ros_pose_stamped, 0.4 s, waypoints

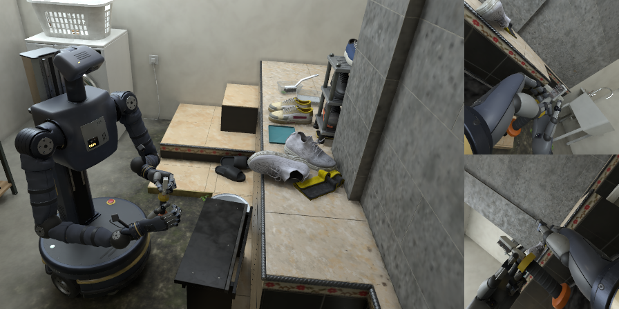R 529 -56 700, 2 96 28, 97 -9 23, 0, tips 64 96 80, 23 78 104, 5 81 110, -13 76 105, -31 67 90. L 497 -45 741, 61 -80 -3, -80 -61 1, 5, tips 19 -36 125, 26 -57 125, 8 -56 125, -10 -43 56, -22 -42 51. Base. Camera 1162 -877 1564, -36 77 -53, 89 46 6
right_pose: {position: {x: 0.5290, y: -0.0558, z: 0.7003}, orientation: {x: -0.374, y: -0.468, z: -0.637, w: 0.485}}
right_gripper: {position: 0.0000}
right_thumb: {thumb_x: 0.0644, thumb_y: 0.0956, thumb_z: 0.0798}
right_index: {index_x: 0.0225, index_y: 0.0780, index_z: 0.1041}
right_middle: {middle_x: 0.0050, middle_y: 0.0812, middle_z: 0.1099}
right_ring: {ring_x: -0.0132, ring_y: 0.0759, ring_z: 0.1047}
right_little: {little_x: -0.0314, little_y: 0.0670, little_z: 0.0905}
left_pose: {position: {x: 0.4969, y: -0.0445, z: 0.7407}, orientation: {x: 0.645, y: -0.317, z: 0.623, w: 0.311}}
left_gripper: {position: 0.0054}
left_thumb: {thumb_x: 0.0188, thumb_y: -0.0361, thumb_z: 0.1247}
left_index: {index_x: 0.0258, index_y: -0.0572, index_z: 0.1252}
left_middle: {middle_x: 0.0085, middle_y: -0.0558, middle_z: 0.1251}
left_ring: {ring_x: -0.0097, ring_y: -0.0432, ring_z: 0.0557}
left_little: {little_x: -0.0220, little_y: -0.0417, little_z: 0.0508}
base: {forward: 0.0000, left: 0.0000, turn_left: 0.000}

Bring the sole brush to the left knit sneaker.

right_pose: {position: {x: 0.5450, y: -0.1050, z: 0.7440}, orientation: {x: -0.312, y: -0.589, z: -0.461, w: 0.585}}
right_thumb: {thumb_x: 0.0643, thumb_y: 0.0958, thumb_z: 0.0795}
right_index: {index_x: 0.0225, index_y: 0.0781, index_z: 0.1042}
right_middle: {middle_x: 0.0050, middle_y: 0.0814, middle_z: 0.1099}
right_ring: {ring_x: -0.0135, ring_y: 0.0758, ring_z: 0.1047}
right_little: {little_x: -0.0316, little_y: 0.0668, little_z: 0.0908}
left_pose: {position: {x: 0.4970, y: -0.0444, z: 0.7410}, orientation: {x: 0.645, y: -0.317, z: 0.623, w: 0.311}}
left_gripper: {position: 0.0000}
left_thumb: {thumb_x: 0.0223, thumb_y: -0.0770, thumb_z: 0.1016}
left_index: {index_x: 0.0195, index_y: -0.0360, index_z: 0.1154}
left_middle: {middle_x: 0.0046, middle_y: -0.0389, middle_z: 0.1160}
left_ring: {ring_x: -0.0099, ring_y: -0.0426, ring_z: 0.0558}
left_little: {little_x: -0.0215, little_y: -0.0413, little_z: 0.0517}
